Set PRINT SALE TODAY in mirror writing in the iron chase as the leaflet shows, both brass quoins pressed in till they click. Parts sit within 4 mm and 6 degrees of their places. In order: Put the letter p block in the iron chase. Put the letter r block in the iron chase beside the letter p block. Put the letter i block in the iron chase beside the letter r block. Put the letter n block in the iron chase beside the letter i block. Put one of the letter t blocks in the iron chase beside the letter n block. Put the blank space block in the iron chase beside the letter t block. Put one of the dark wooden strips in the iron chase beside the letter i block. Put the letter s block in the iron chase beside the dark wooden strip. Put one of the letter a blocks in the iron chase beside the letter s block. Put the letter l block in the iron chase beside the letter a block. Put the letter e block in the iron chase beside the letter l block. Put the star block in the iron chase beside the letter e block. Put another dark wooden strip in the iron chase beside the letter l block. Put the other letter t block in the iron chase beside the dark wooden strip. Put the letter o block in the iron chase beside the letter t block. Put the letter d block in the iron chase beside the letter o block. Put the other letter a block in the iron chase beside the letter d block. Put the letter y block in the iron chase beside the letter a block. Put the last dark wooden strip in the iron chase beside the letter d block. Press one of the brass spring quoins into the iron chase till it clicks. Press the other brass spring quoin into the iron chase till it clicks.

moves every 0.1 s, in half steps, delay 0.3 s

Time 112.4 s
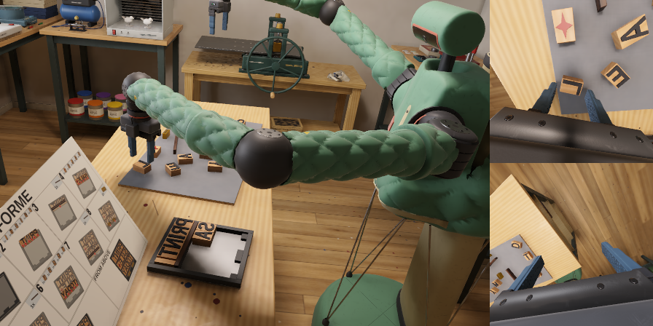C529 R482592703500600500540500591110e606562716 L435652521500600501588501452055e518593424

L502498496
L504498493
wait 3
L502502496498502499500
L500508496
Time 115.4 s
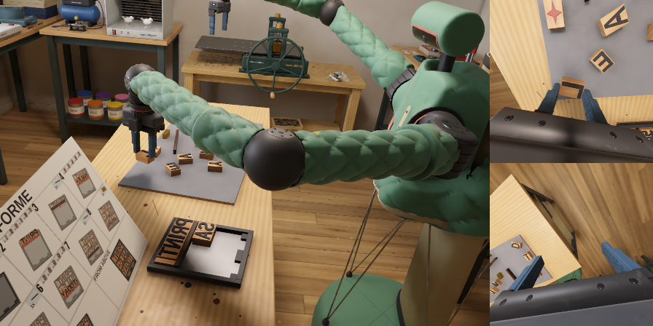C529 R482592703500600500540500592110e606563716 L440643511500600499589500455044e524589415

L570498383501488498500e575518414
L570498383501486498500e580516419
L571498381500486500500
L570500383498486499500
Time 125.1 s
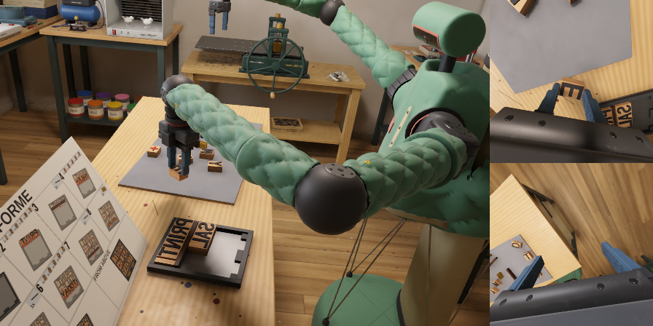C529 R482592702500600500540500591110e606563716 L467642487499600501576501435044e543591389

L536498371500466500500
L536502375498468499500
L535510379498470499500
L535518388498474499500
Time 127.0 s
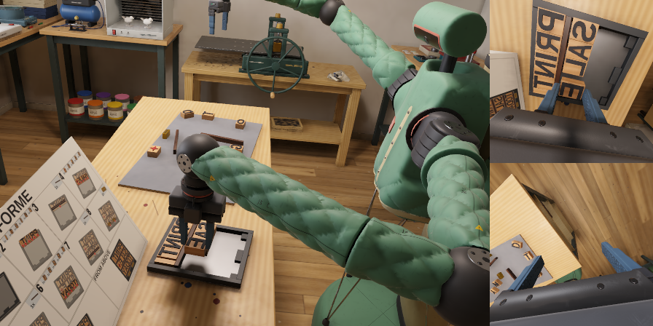C529 R482592702500600500540500592110e605563716 L484651426500600500598500482044e590605357

L502506501
L502516501
L502522501
L501522503e488498505
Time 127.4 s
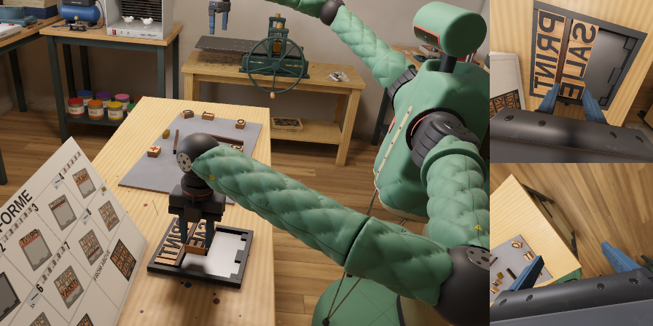C529 R482592702500600500540500591110e605563716 L484651426500600500598500482044e590605357

L503520504e488494505
L502514505
L502508505
L500504504
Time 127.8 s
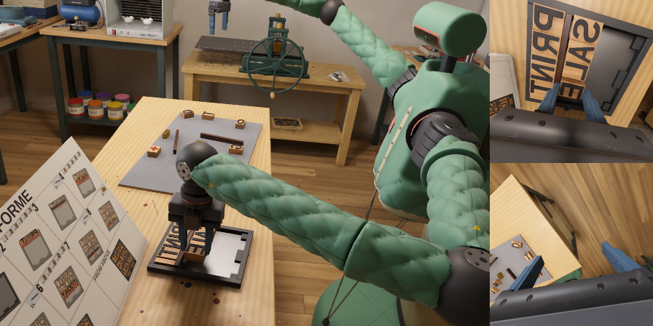C529 R482592702500600500540500591110e605563716 L483656426500600500598500482044e590606357

hold
L502498501500500500510
L502496501502500501504
hold
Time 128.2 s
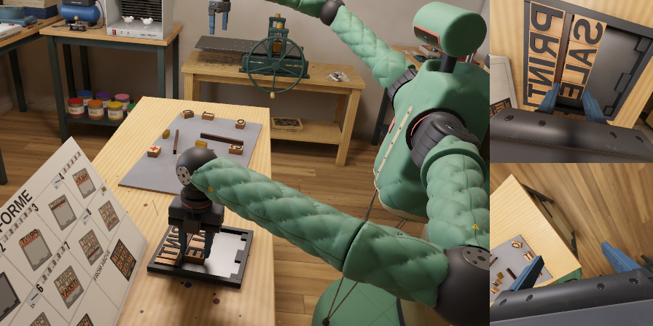C529 R482592702500600500540500591110e605563716 L483658427500600500598500482044e589605357

hold
L499498502
hold
hold
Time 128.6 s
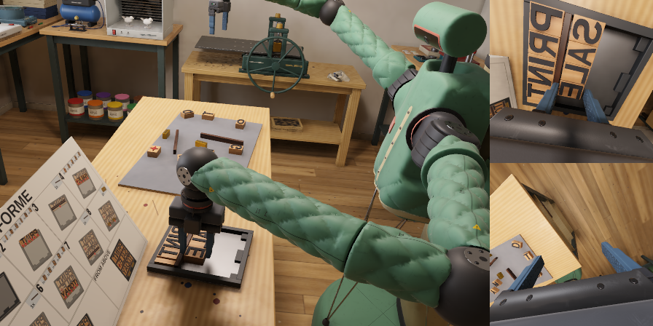C529 R482592702500600500540500592110e605563716 L484658427500600501598500482048e590605357

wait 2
L504480502
L502462505500502500500
L494440526500512500500
L484432552498522499507
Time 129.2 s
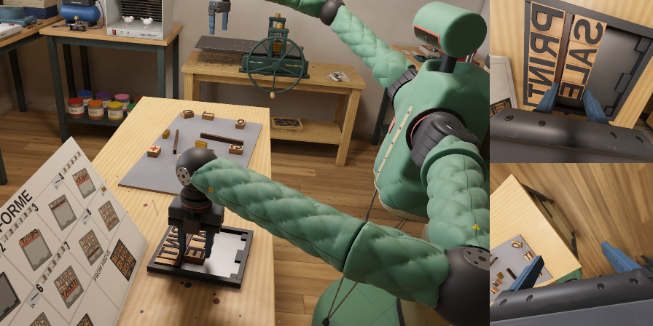C529 R482592702500600500540500591110e605563716 L483658427500600501598500482048e590605357

L470448585498532499500
L461470612500538500500
L456490623500540500500e391468563
L457494626500544500500
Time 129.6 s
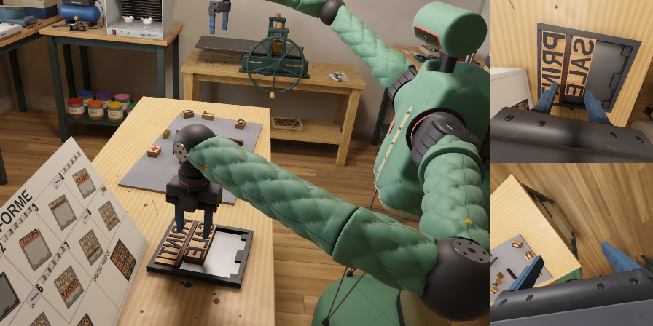C529 R482592702500600500540500591110e605563716 L481647434500600500596500471055e585603359

L457494628499548502500
L458496627501548503500
L457498624502548501500e397480588
L456496623500548500500
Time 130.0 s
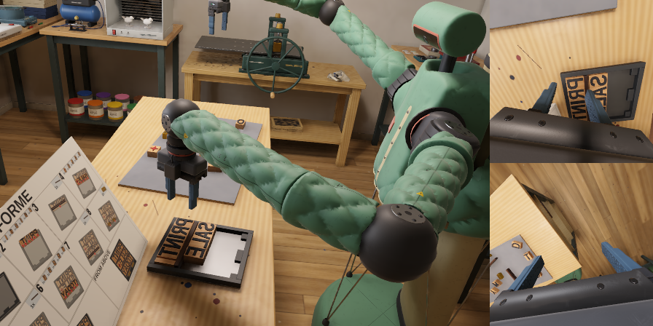C529 R481592702501600500540500592110e605563716 L472645456501600500585499447055e565597370

L454494627499550502500
L457498624502548501500e407494604
L457498626502548501500e412496608
L456498621502548501500e421496608
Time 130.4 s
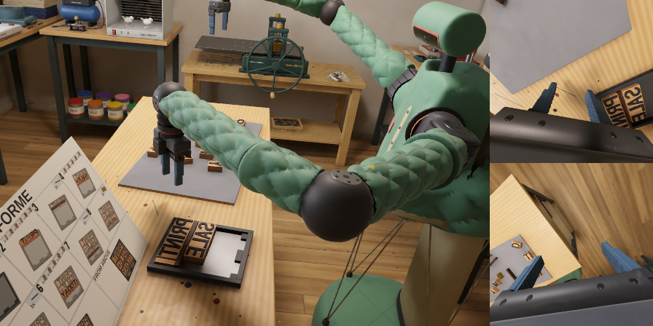C529 R482592702500600500540500591110e606563716 L461645486500600499558499418055e545593387

L456498621501546503500e424498614
L456500621499544502500e428502621
L457508619499542502500e434508621
L460518614502540501500e439518620
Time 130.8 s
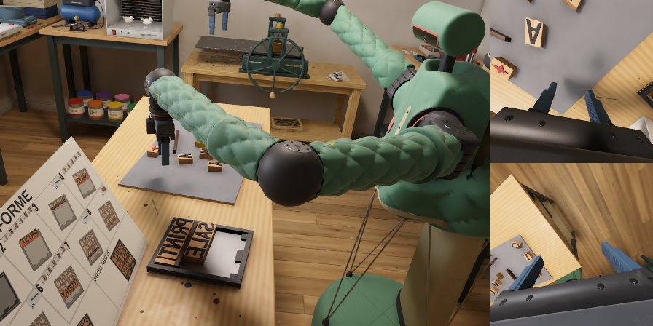C529 R482592703500600500540500591110e606563716 L452645512501600500526500403055e529591407

L467524591502530501500e454524600
L475526570502524501500e467520582
L483522545501516503500e477518560
L490512526501510503500
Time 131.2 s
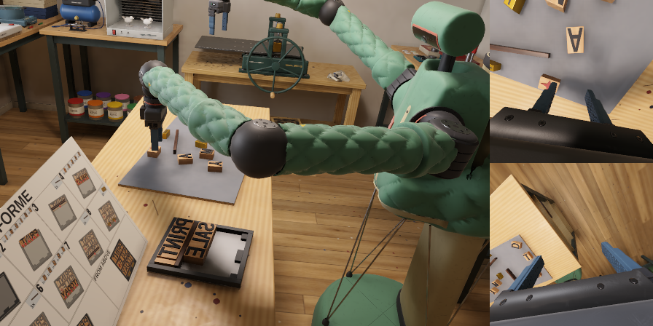C529 R482592703500600500540500591110e606563716 L443648537501600500496500400055e516591430

L497504512
L501500503
hold
hold
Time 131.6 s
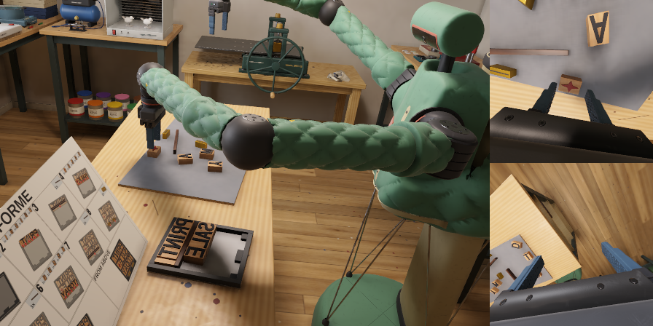C529 R482592703500600500540500592110e606563716 L439652547500600500485500401055e512593441

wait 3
L503498495
L502498492
hold
hold
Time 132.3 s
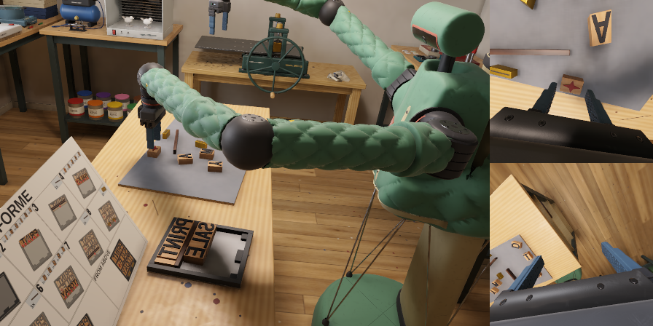C529 R482592703500600500540500591110e606563716 L439652547500600500485500401055e511593442

hold
L503502499
L502508501
L503514499501500498500
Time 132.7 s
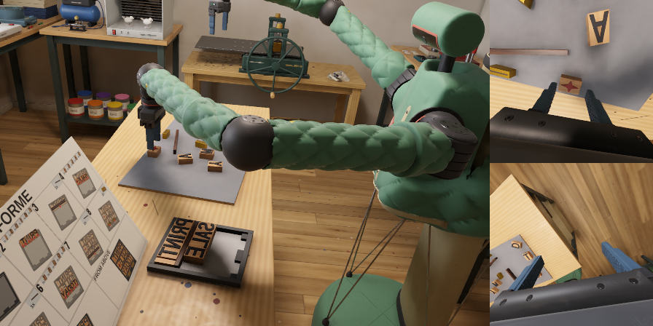C529 R482592703500600500540500591110e606563716 L439652546500600500485500401055e512593441

L501514498
L501512498
L501508498
L504504497
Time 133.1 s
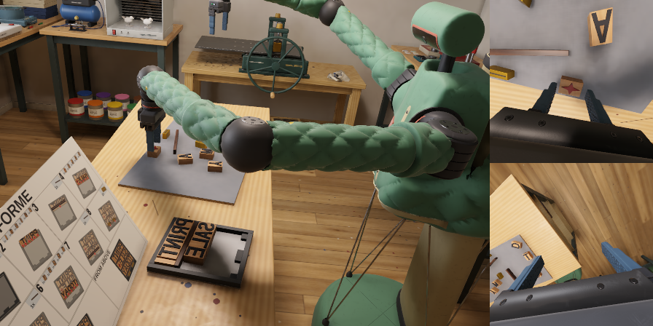C529 R482592703500600500540500591110e606563716 L439655546500600500485500401055e511594441

hold
hold
L501498498500500500483
hold
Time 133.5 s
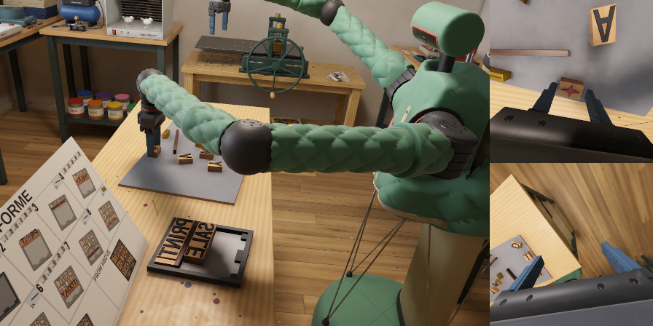C529 R482592703500600500540500591110e606563716 L439657546500600500485500401055e511596441

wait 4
L502496496500500500493
hold
L501496498500500500504
hold
hold
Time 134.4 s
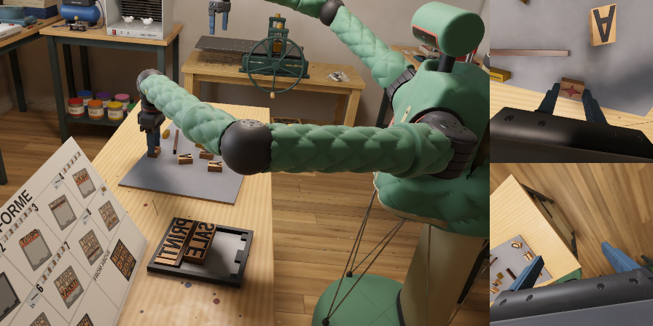C529 R482592703500600500540500591110e606563716 L439657546501600500485500401044e511596441

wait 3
L504482497
L503464495
L508440479500492500500e503478499
L517428457500482500500e511472478
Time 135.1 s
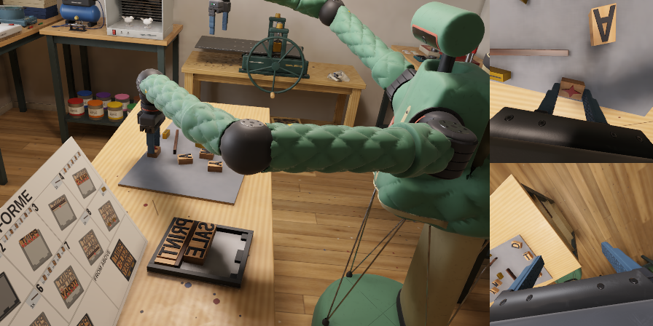C529 R482592703500600500540500591110e606563716 L439657546501600500485500401044e511596441

L529440423500472500500e522482446
L537466391500466500500e537494416
L540486377500464500500e544502406
L541494375500462500500e548508406
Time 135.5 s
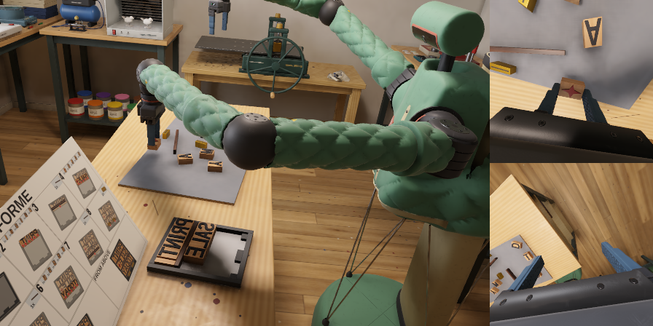C529 R482592703500600500540500592110e606562716 L441647542500600500491500400044e513591437

L542498378501458498500e550512411
L544498377501456498500e557512410
L545498375498456499500e559512415
L543498374498456499500e562514419
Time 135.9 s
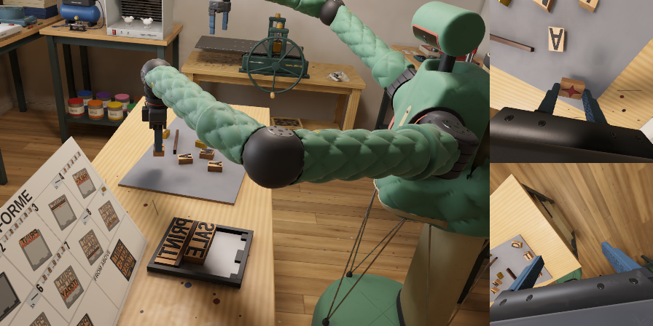C529 R482592702500600500540500591110e606562716 L448642519499600500517500402044e523589416

L543500374500456500500e565518422
L543498374500456500500e570514425
L543498376500456500500
L542496378501456498500
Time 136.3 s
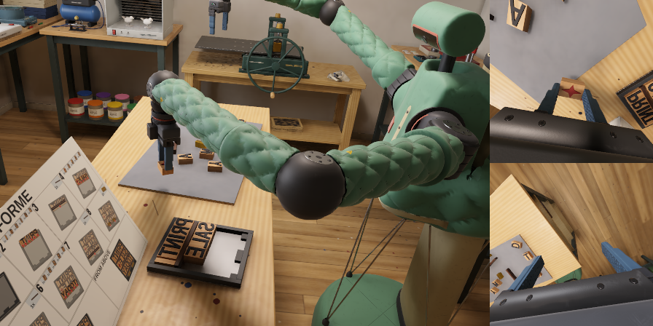C529 R482592703500600500540500591110e606563716 L457642493500600500548500412044e538591395

L542498378499454497500
L544498377498456499500e577520442
L544500377498458499500e580518446
L544502379500460500500e576520453
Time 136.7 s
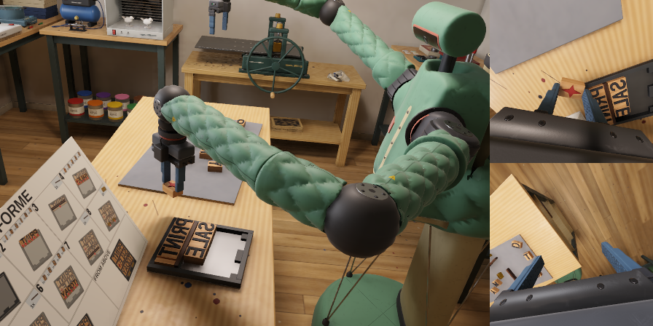C529 R482592702500600500540500591110e606563716 L466642467499600500573501432044e556595377

L541510384500462500500e574524458
L539518392498466499500e569522464
L532526411498474499500
L525526430500478500500
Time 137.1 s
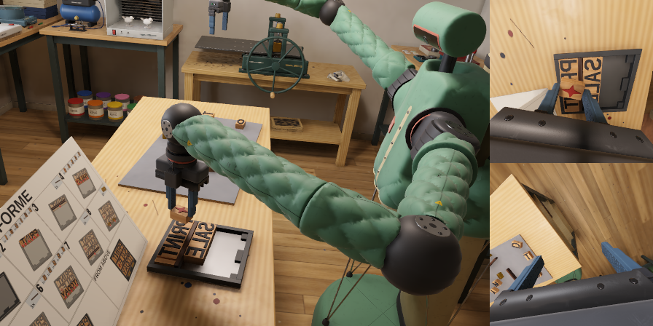C529 R482592702500600500540500591110e606563716 L475643441500600500591500458044e575599364

L518520453500486500500
L513512473498492499500
L508504488
L504498497
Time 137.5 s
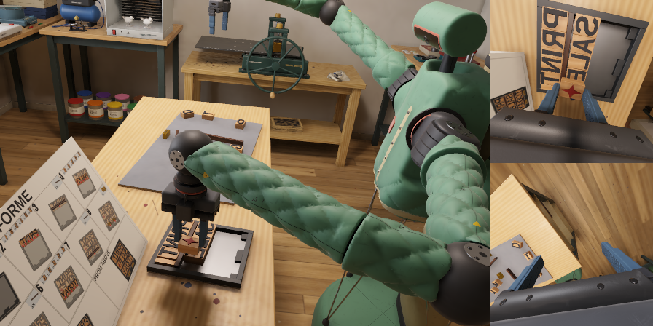C529 R482592702500600500540500591110e605563716 L481649422500600500597500478044e590604357

hold
hold
hold
hold
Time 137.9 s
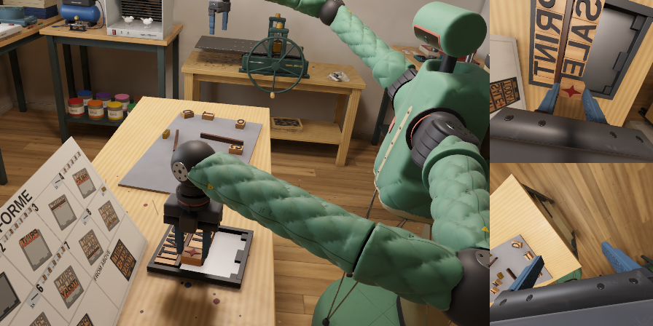C529 R481592702500600500540500592110e605563716 L483651418501600499598499481044e592605356

hold
L502494505
hold
hold
L501496503
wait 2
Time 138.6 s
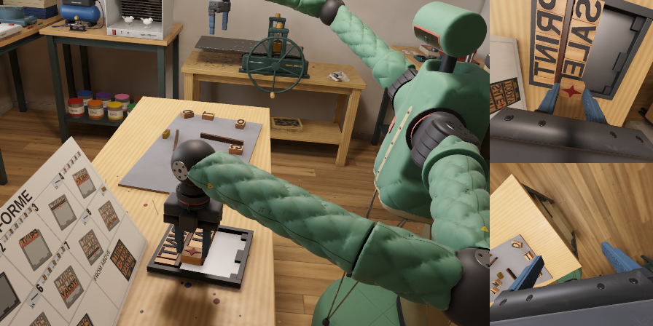C529 R482592702500600500540500591110e605563716 L483650418501600499598499481044e592605356

L502500501501498503500
L502504501
L502506501
L502508501
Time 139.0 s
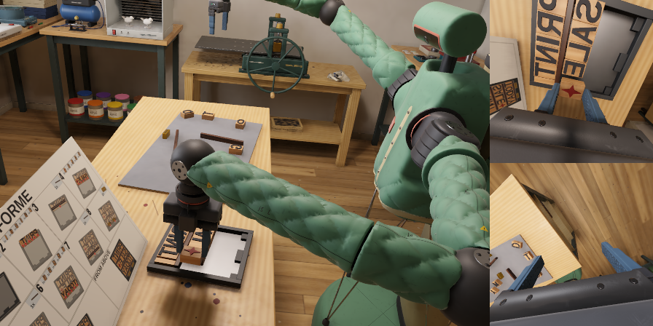C529 R482592702500600500540500591110e605563716 L482650419501600500598499481044e592605356

L501508503
L503506504
L504504506
L504502506
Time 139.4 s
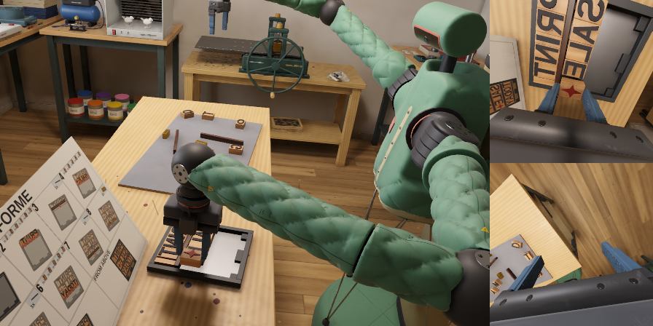C529 R482592702500600500540500591110e605563716 L482652418499600500598501482044e593605356

L504502506
L503504504
L502506501
L502508501
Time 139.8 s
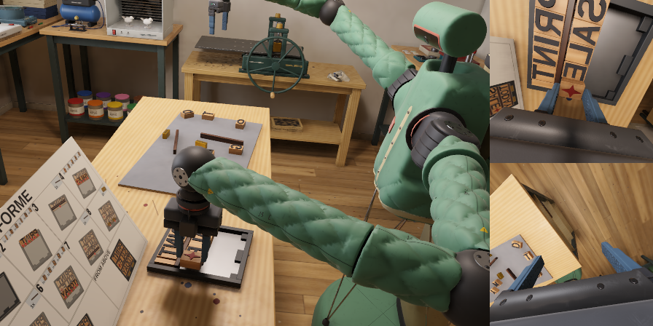C529 R482592702500600500540500591110e605563716 L482654419499600500598501482044e592606356

L502508501
L502506501
L500504500
L500502500
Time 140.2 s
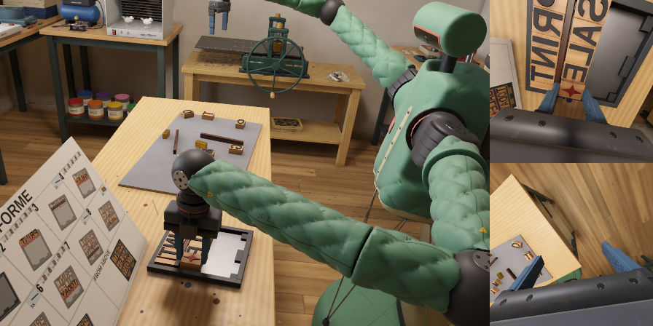C529 R482592702500600500540500591110e605563716 L482656419500600500598500482044e592606356

hold
hold
hold
L502496501500500500510
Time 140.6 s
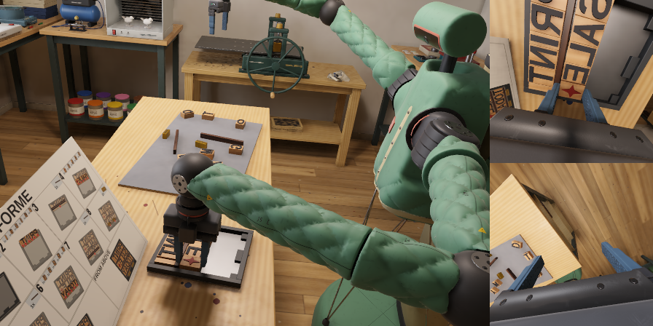C529 R482592702500600500540500591110e605563716 L482658419499600500598501482044e592606356

L502496501500500500504
hold
L499498502
hold
hold
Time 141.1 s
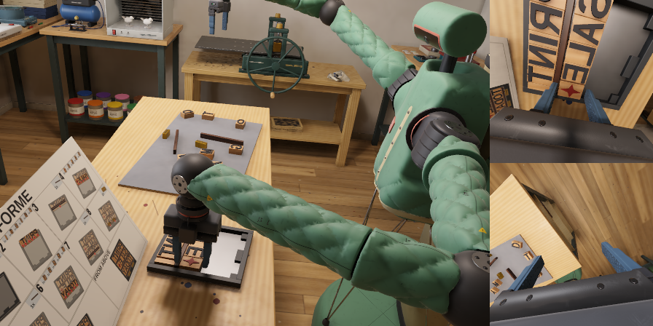C529 R482592702500600500540500592110e605563716 L482658419500600500598500482053e592606356

hold
hold
hold
L502480501
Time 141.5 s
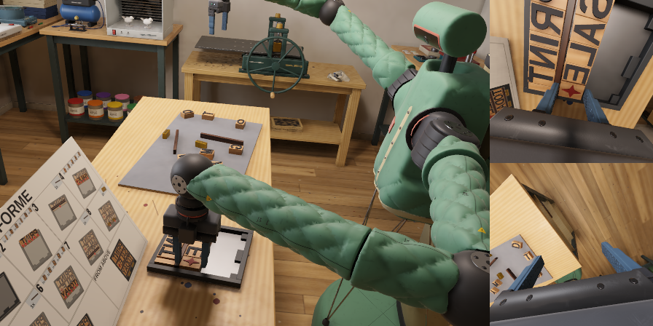C529 R481592702501600500540500591110e605563716 L482658419500600500598500482047e592606356

L502462505
L498442526500498500500
L492430554500496500472
L486446589500496500500e429470532
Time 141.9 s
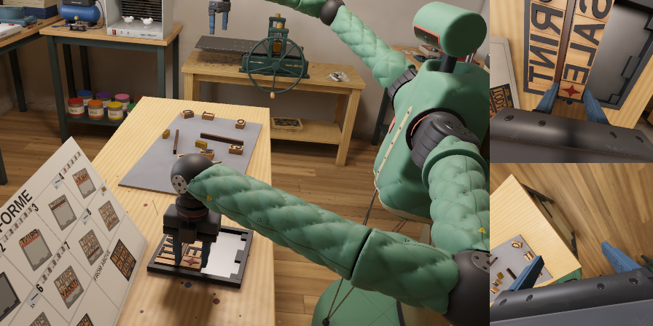C529 R482592702500600500540500591110e605563716 L482657419500600500598500482048e592606356

L481470617500496500500
L478488627500494500500
L477494629500494500500
L479496630500494500500e401472561
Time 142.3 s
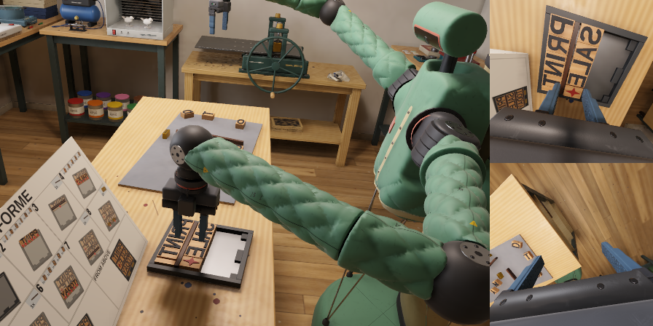C529 R482592702500600500540500591110e605563716 L480646429500600500599500484031e585603359

L480496633500494500500
L480496628500494500500
L478496627502494501500e404482578
L477496629502494501500e406482583
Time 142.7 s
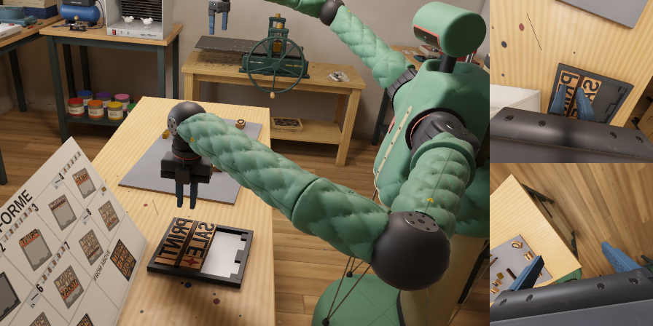C529 R481592702501600500540500591110e605563716 L475645456500600500599500488020e567597369

L478496627502494501500e407484590
L481498626500492500500e412484593
L480498628500492500500e412486602
L477496629502494501500e418488605
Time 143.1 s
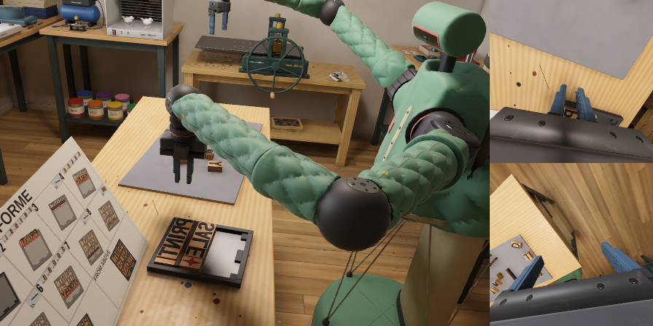C529 R482592702500600500540500591110e606563716 L470645483500600500600500493020e548592384

L478496627502494501500e422492609
L477498629501494503500e426494615
L479498625499494502500e432498616
L478498627500494500500e436498622
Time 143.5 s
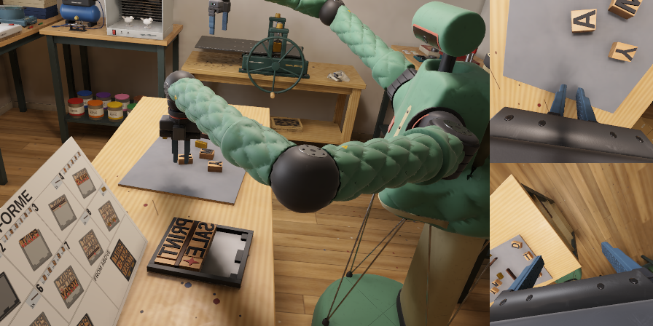C529 R482592703500600500540500591110e606562716 L465645510500600500600500498020e532589403

L478500627502494501500e441502625
L479510621502494501500e450508620
L481518611e456514617
L485524595502496501500e463518607
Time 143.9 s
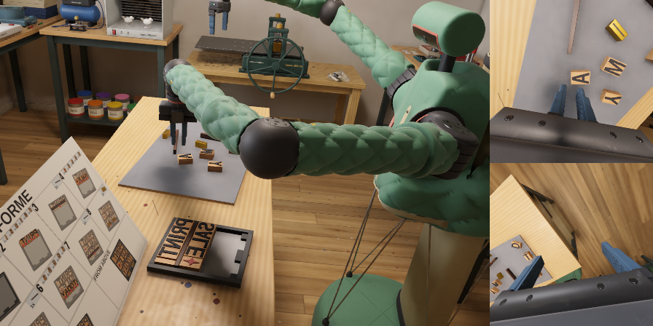C529 R482592703500600500540500591110e606562716 L460645538500600499600500502020e519586426

L486524573
L491518547
L497514530502498501500
L499504511
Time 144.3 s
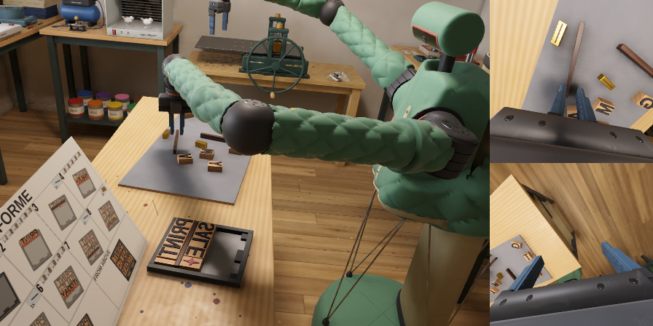C529 R482592703500600500540500592110e606563716 L456649562501600500600499506020e511587448

hold
L501496498
hold
hold
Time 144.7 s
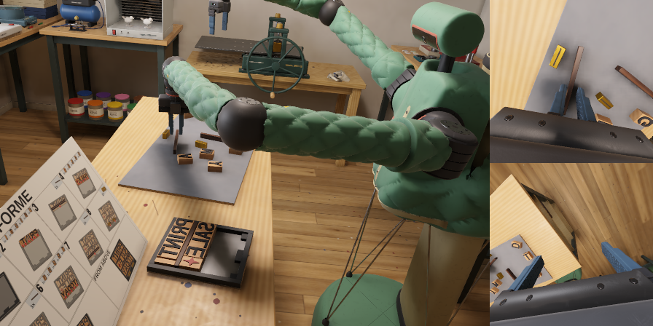C529 R482592703500600500540500592110e606563716 L454652570500600500600500507020e508589454

hold
hold
hold
hold
L504498493
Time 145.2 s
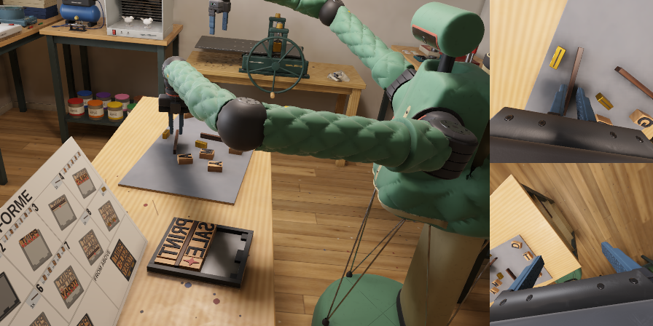C529 R482592703500600500540500591110e606563716 L454652570500600500600500507020e508589455

hold
hold
hold
L502504496
L503512495499502502500
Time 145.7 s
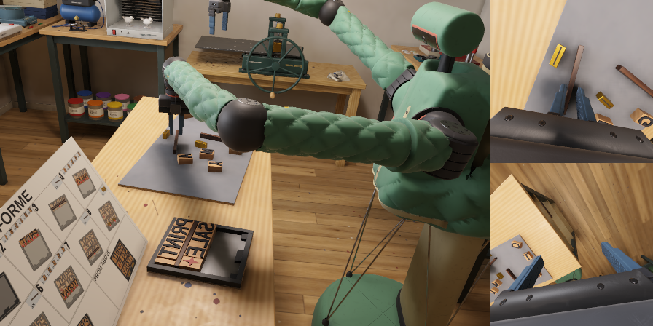C529 R482592703500600500540500591110e606563716 L454652569500600500600500507020e509589454

L503520495
L503524495
L502520496
L502514496
L501506498
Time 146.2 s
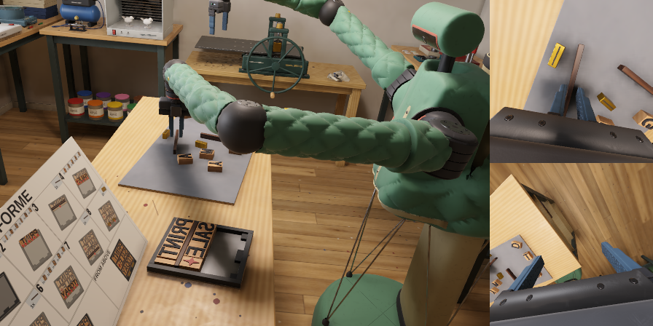C529 R482592703500600500540500591110e606563716 L454655569499600500600501506020e508590454

hold
hold
L501498498500500500487
hold
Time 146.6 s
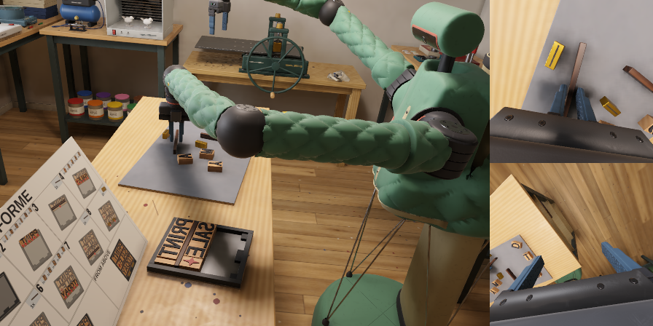C529 R482592703500600500540500591110e606563716 L454659568500600500600501506020e508593453

hold
L504496497
hold
hold
L501496498500500500497
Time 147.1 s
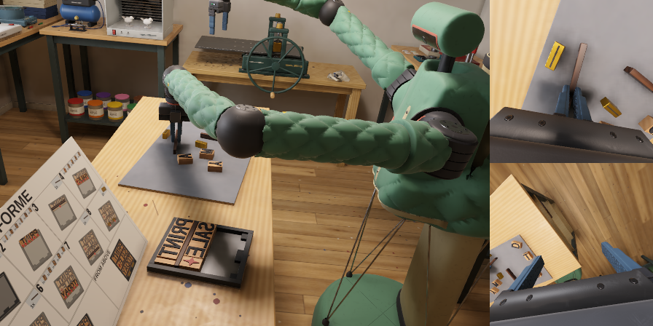C529 R482592703500600500540500591110e606563716 L454659568500600500600500506009e508593454

hold
hold
L501480498e497496516
L503462495e499486511
L510438476e505480489
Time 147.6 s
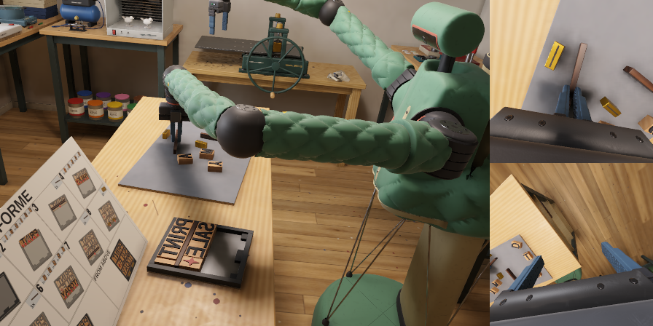C529 R482592703500600500540500591110e606563716 L454659568500600500600500506009e508593454

L518430449500502500500e511478468
L525440412500504500500e522482433
L536468386498506499500e531494408
L539486370498506499500e537506396
